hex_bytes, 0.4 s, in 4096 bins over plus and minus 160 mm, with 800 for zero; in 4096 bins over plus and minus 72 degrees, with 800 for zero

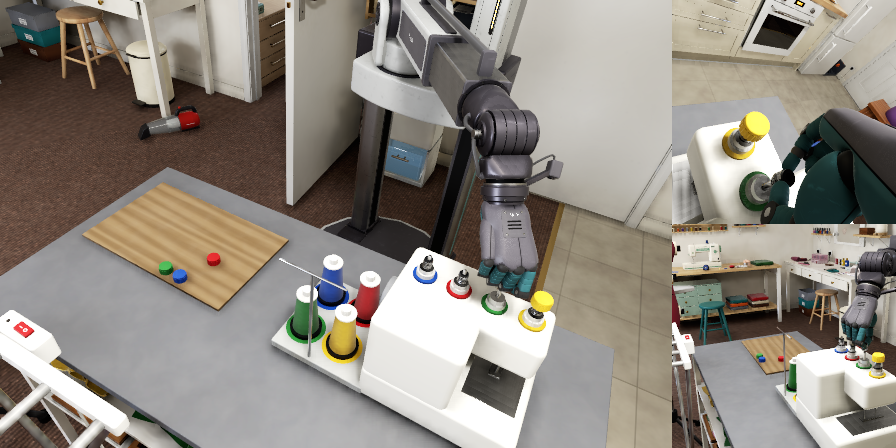R 290 529 491, 1 100 6, 10 6 -99, 0, tips 19 34 104, 19 60 104, 7 33 73, -8 30 66, -17 31 59. Base. Camera 798, 4 65 76, 100 -6 0

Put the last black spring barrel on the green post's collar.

805803837800800800FFF800800800800800800800800800800800800800800800800800800
